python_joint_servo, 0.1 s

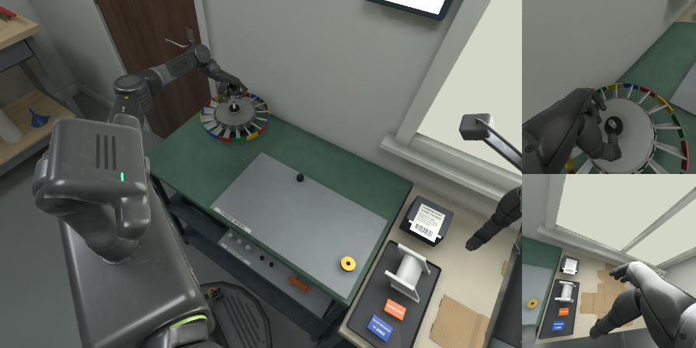R joints 120 45 -71 78 -98 102 -148, 502 -286 541, 0 0 -100, 100 0 0, 96, tips 15 -12 123, 21 106 124, 4 106 125, -13 107 122, -28 104 102. L joints 70 73 -74 48 120 -63 -31, 471 601 140, -10 -31 -95, -100 4 9, 29, tips 16 -16 107, 16 -78 108, 6 -43 70, -10 -41 62, -22 -40 56. Torso joints 341. Base. Camera 101 -289 943, 29 52 -80, 87 -50 -1
right.servo_j([2.098, 0.784, -1.234, 1.369, -1.715, 1.787, -2.589])
right.gripper.move(0.096)
right.move_thumb(0.015, -0.012, 0.123)
right.move_index(0.021, 0.106, 0.124)
right.move_middle(0.004, 0.106, 0.125)
right.move_ring(-0.013, 0.107, 0.122)
right.move_little(-0.028, 0.104, 0.102)
left.servo_j([1.223, 1.272, -1.294, 0.836, 2.097, -1.107, -0.539])
left.gripper.move(0.029)
left.move_thumb(0.016, -0.016, 0.107)
left.move_index(0.016, -0.078, 0.108)
left.move_middle(0.006, -0.043, 0.070)
left.move_ring(-0.010, -0.041, 0.062)
left.move_little(-0.022, -0.040, 0.056)
torso.move(0.341)
base.move(0.000, 0.000, 0.000)

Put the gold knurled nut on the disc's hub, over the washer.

right.servo_j([2.098, 0.783, -1.234, 1.368, -1.715, 1.788, -2.588])
left.servo_j([1.251, 1.281, -1.286, 0.848, 2.072, -1.133, -0.514])
left.gripper.move(0.030)
left.move_index(0.016, -0.078, 0.107)
left.move_middle(0.006, -0.044, 0.073)
left.move_ring(-0.010, -0.041, 0.064)
left.move_little(-0.022, -0.040, 0.057)
